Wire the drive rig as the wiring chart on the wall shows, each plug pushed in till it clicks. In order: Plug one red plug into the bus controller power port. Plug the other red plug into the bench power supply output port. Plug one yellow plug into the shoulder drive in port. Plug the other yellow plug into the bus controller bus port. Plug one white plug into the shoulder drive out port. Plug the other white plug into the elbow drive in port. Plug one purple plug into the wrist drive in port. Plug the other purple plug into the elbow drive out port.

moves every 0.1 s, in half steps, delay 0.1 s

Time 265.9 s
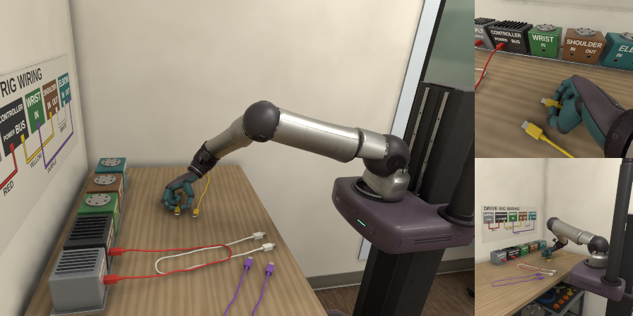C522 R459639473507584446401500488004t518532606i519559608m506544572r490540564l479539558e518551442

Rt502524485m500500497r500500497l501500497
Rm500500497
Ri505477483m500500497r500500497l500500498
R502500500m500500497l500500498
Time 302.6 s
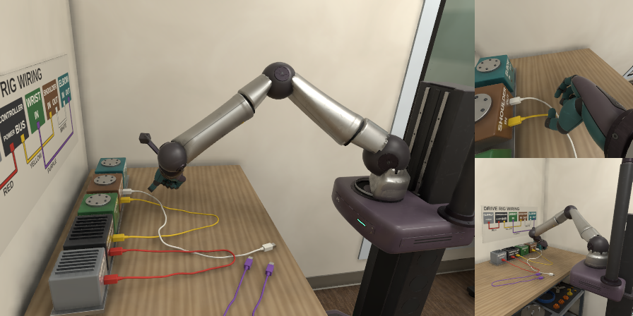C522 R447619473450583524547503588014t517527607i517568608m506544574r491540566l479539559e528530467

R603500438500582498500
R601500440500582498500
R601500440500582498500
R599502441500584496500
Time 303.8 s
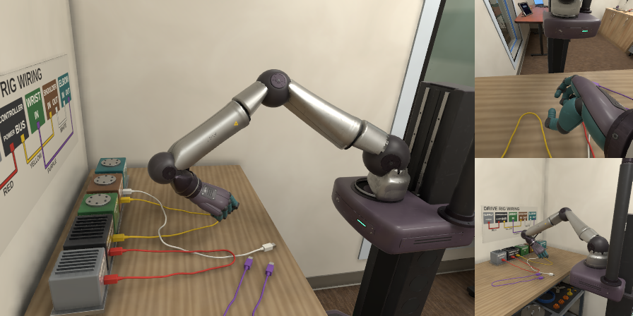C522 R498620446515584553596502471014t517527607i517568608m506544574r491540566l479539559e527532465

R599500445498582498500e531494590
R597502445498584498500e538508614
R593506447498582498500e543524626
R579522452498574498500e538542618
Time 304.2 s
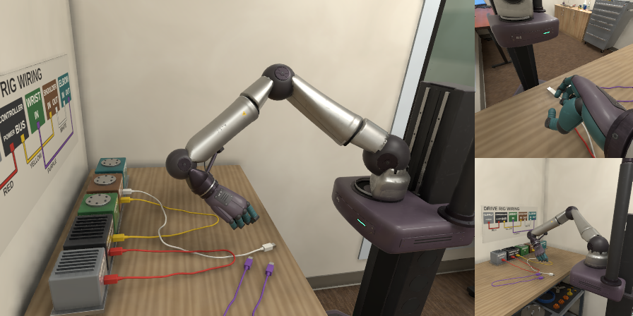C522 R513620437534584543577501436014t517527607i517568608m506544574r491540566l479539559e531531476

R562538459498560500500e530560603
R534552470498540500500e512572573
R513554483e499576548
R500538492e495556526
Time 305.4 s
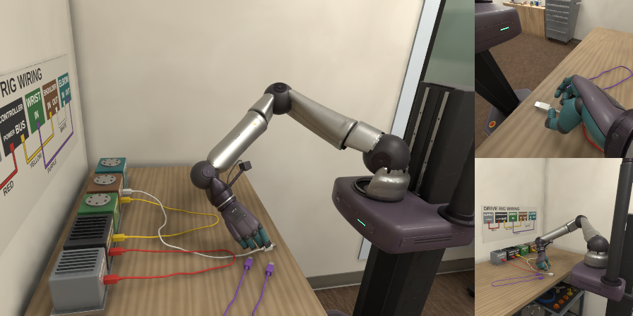C522 R525631429548584526546501411014t517527607i517568608m506544574r491540566l479539559e535547497

R523540513e508558530
R519532509e507548524
R514524505e505530514
hold
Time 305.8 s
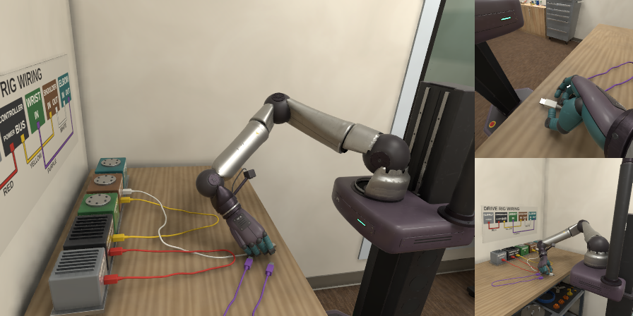C522 R528638431548584526546500411014t517527607i517568608m506544574r491540566l479539559e536556502

R504506502500500500500
hold
hold
R502500500
hold
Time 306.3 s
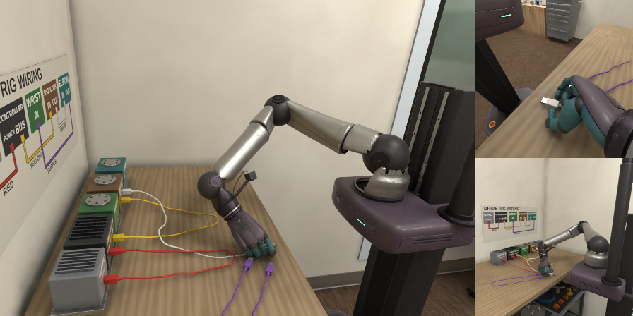C522 R529639431548584525546500411014t517527607i517568608m506544574r491540566l479539559e537557503

Rt500505500i500495500
hold
Ri501495500
Ri501495500
Ri501495500
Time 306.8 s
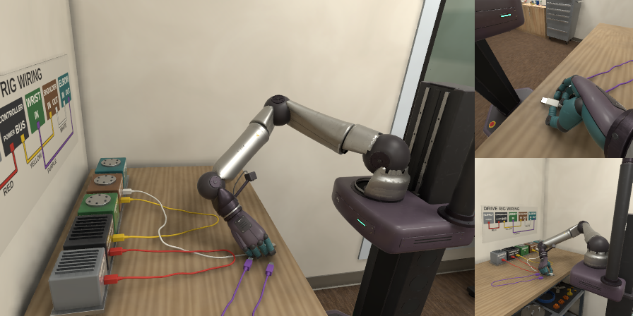C522 R529639431548584525546500411007t517531607i518563608m506544574r491540566l479539559e537557503

Rt500501500i500495500
Ri499500500
Rt501507496i501492496m500500499r500500499l500500499
Rt502516491i503484490m501500497r500500497l500500497
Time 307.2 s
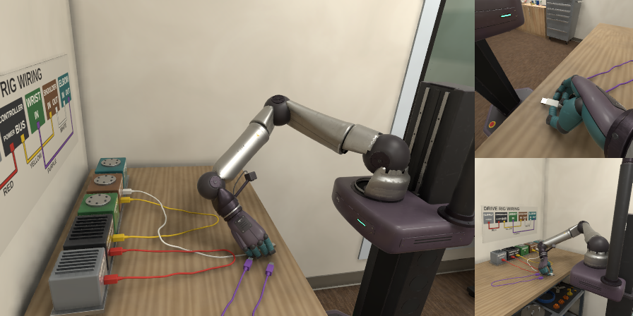C522 R529639431548584525546500411005t517532607i518560608m506544574r491540566l479539559e537557503

Rt503522486i505479485l501500497
Rm500500497r499500497
Rt503523486i503477484m500500497r499500497l501501498
Rm500500497l501500498
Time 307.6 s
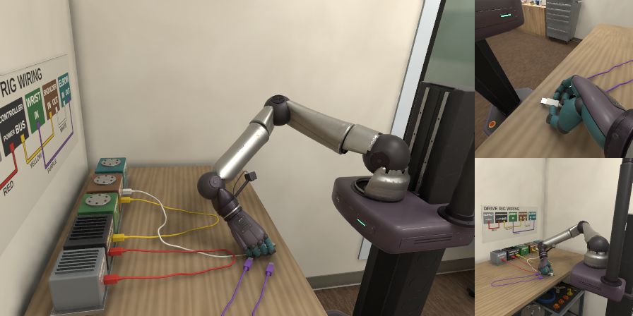C522 R529639431548584525546500411004t517533606i518560608m506544570r490540562l479539556e537557503

Rm500500497r500500497l500500498
Rt503523485m500500497l500500498
Rm500500497r500501497l500500498
Ri504477483l501499500
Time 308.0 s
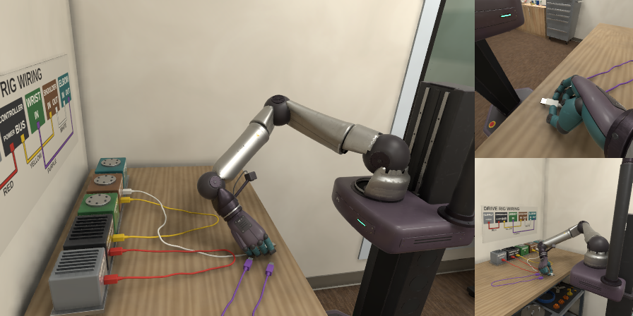C522 R529639431548584525546500411003t517533607i519559609m506544566r490540559l479539553e537557503

hold
Rm500500499r500500499
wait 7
R502486500
R502470500
R500448500500498500500
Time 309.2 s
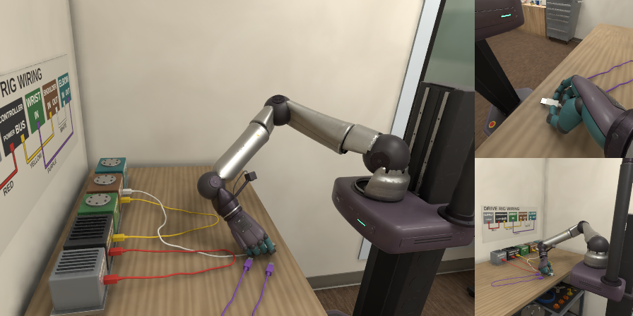C522 R529638431548584525546500411003t517533607i519559609m507544564r490541558l479538554e537556503

R496432504500494500500
R479428517500480498500
R460436534500462500500
R437454552500444500500
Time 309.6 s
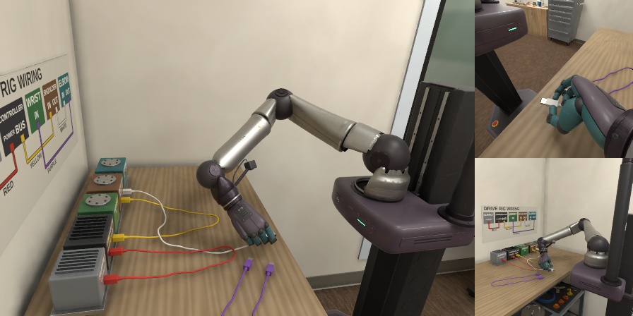C522 R528629432547584527550500413003t517533607i519559609m507544564r490541558l479538554e538552502

R423472562500430500500
R414486569500422500500e452514436
R412494573500418498500e454504428
R412500573502418498500e459480418
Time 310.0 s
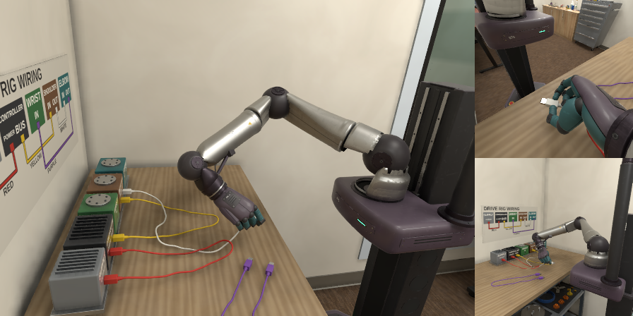C522 R513623444532584543580500440003t517533607i519559609m507544564r490541558l479538554e530551492

R412500575502416500500e469450410
R410498575502416502500e477436407
R410496577502416502500e487432411
R410496577502416502500e493436416
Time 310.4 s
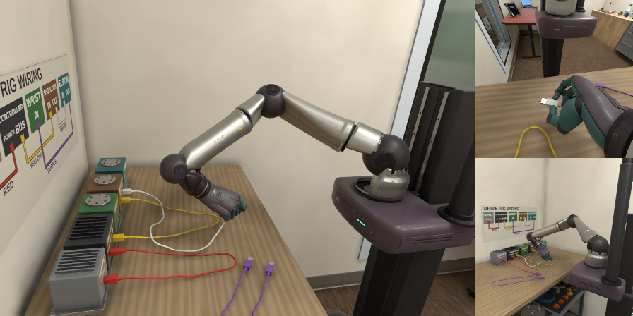C522 R498624456510584553598500482003t517533607i519559609m507544564r490541558l479538554e526542478

R408498577500416500500e500446434
R408496579500416500500
R408498581500416500500
R410498581500416502500
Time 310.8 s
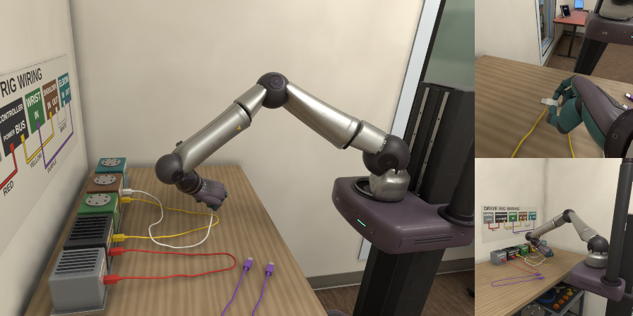C522 R484624467488584552597500522003t517533607i519559609m507544564r490541558l479538554e526536470

R410500581502416502500
R408498579502416502500
R408498579502416500500
R408500581500416500500
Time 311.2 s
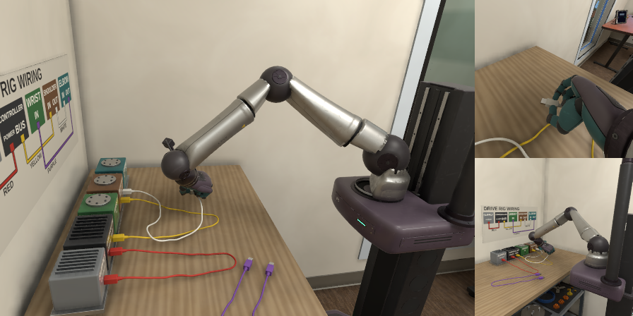C522 R468624480465584542577500564003t517533607i519559609m507544564r490541558l479538554e529532473

R408500581500416500500
R408500581500416502500
R408500581500416502500
R406500579500416502500
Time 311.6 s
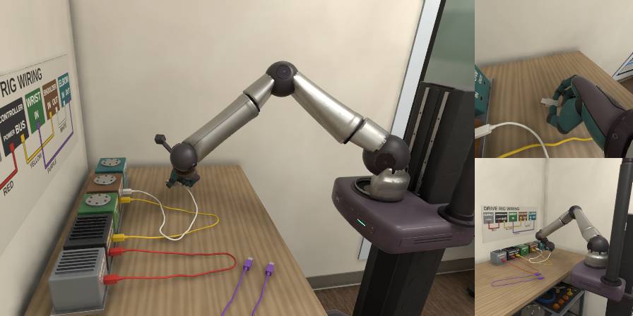C522 R452624492451584522540500592003t517533607i519559609m507544564r490541558l479538554e534529480

R406500577500418502500
R404508569502424502500
R405516557502432502500
R412526537504452502500
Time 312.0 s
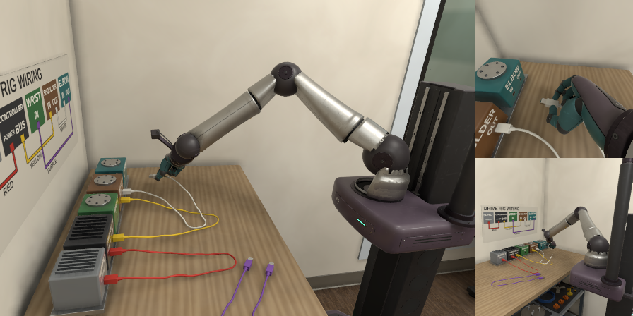C522 R435624504446584498496500600003t517533607i519559609m507544564r490541558l479538554e538532490

R423532516506470502500
R438532499
R454528493504494504500
R474518493
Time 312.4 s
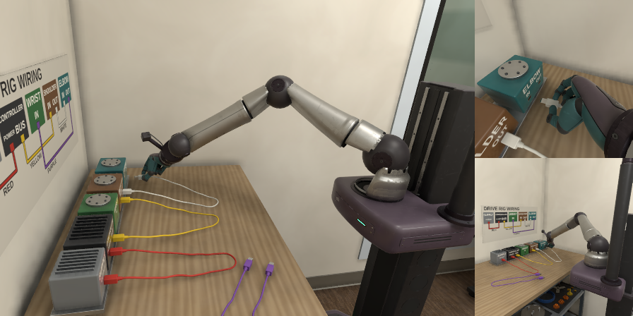C522 R422629508448584488475498597003t517533607i519559609m507544564r490541558l479538554e534542493

hold
hold
hold
hold
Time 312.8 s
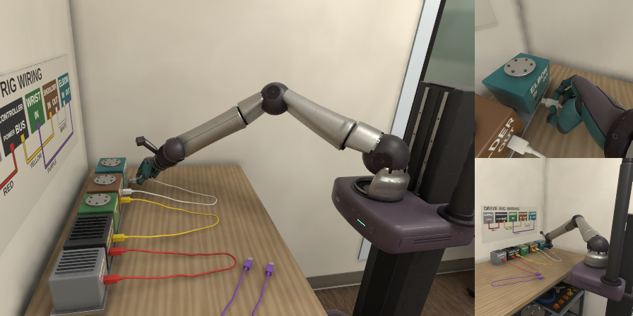C522 R418631507447584489474497597003t517533607i519559609m507544564r490541558l479538554e532546491

R498498498500506500500
R496498496498510500500
R492498494496514498500
R492498494496516498500
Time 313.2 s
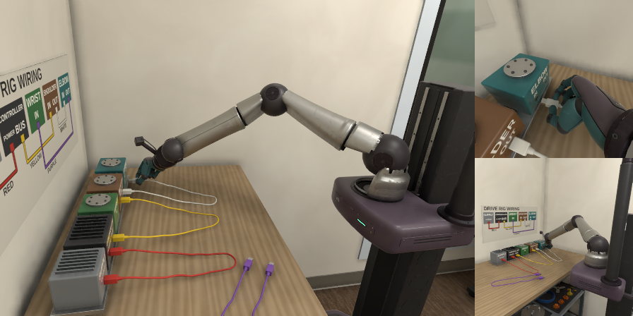C522 R417631507446584490477497597003t517533607i519559609m507544564r490541558l479538554e531547490

R492498494
R492498494
R492496496
R492496494500502500500
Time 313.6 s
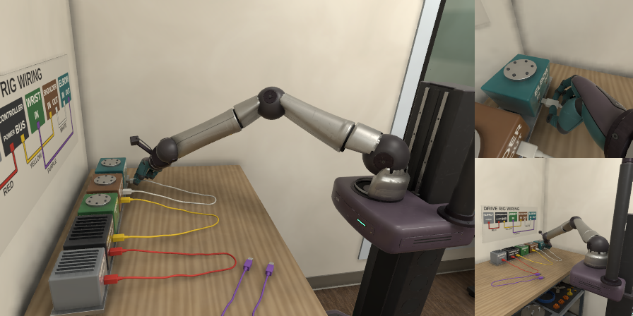C522 R415631506447584492483499599003t517533607i519559609m507544564r490541558l479538554e529549488

R492498494498504500500
R490498493496506500500
R490500493494508500500
R487500491494510500500
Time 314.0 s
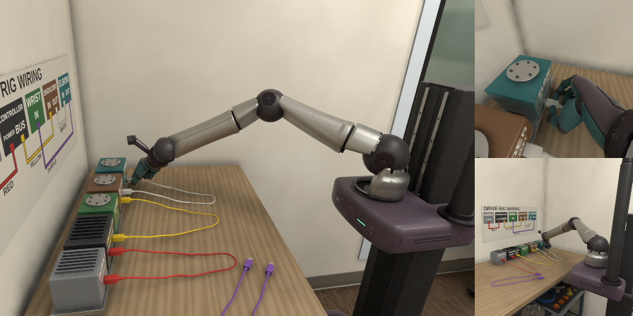C522 R414631506446584492486501599003t517533607i519560609m507544564r490541558l479538554e528551487

R485498491494508500500
R487498489494508498500
R489498489496506498500
R489500489496506500500
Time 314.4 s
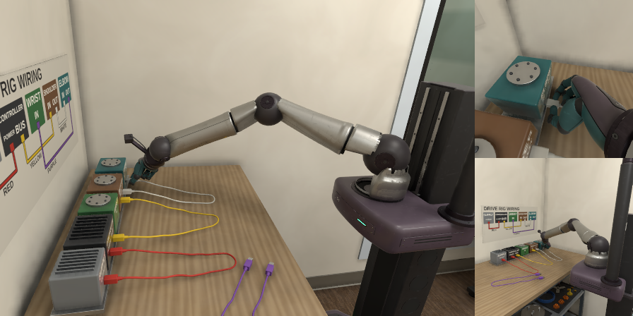C522 R413631505446584492491503600003t516534606i519560609m507544564r490541558l479538554e527553486

R489500489
R489500491
R489500491
hold
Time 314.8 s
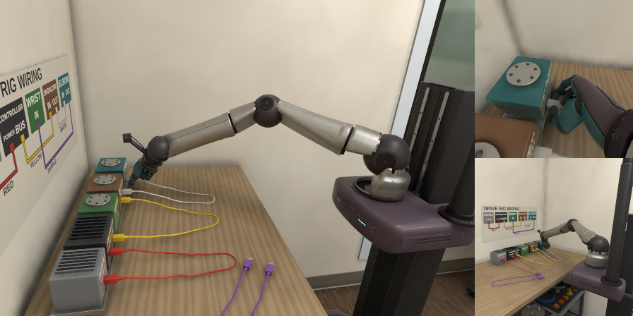C522 R412631505446584493494505600003t515534606i519560609m507544564r490541558l479538554e526554484

R487500491
R487500491
R487500489
R485500489
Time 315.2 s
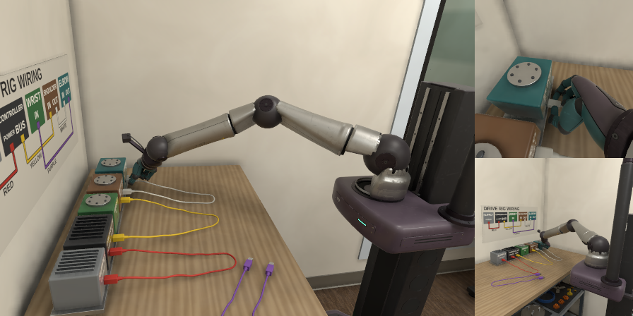C522 R412631505446584493494505600003t514534606i519560609m507544564r490541558l479538554e525555484

R485500489
R485500489
hold
hold
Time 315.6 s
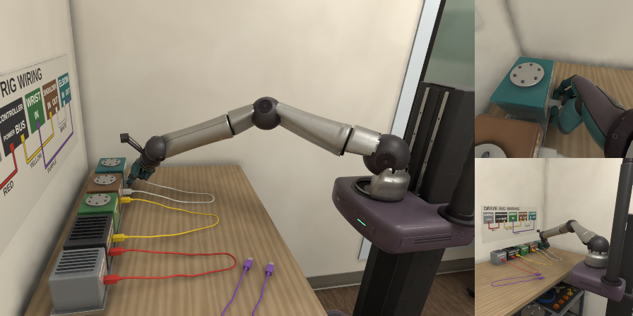C522 R411631505446584493494505600003t513534606i519560609m507544564r490541558l479538554e525556483

hold
R498500494t505517490i503481488l500500501
R504502498t502506497i501493496l500500501
R504502500t500499500i500501500l501500500
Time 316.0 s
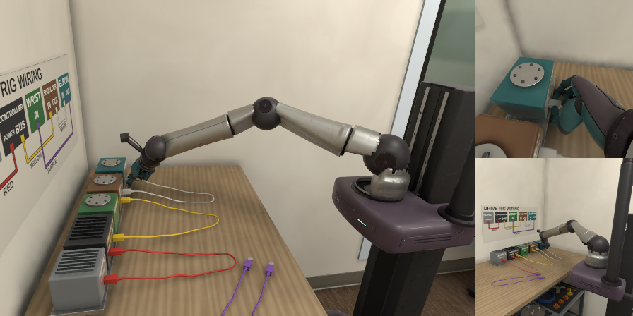C522 R411631505446584493494505600003t513534606i519560609m507544564r490541558l479538554e525556483

R506500500t500496501i500503500l501500500
R510490499t499494502i499505500
R516474501t501491502i498508499m500500505r500500502l500500502
R526454503500502500500t503495500m500500506r500501504
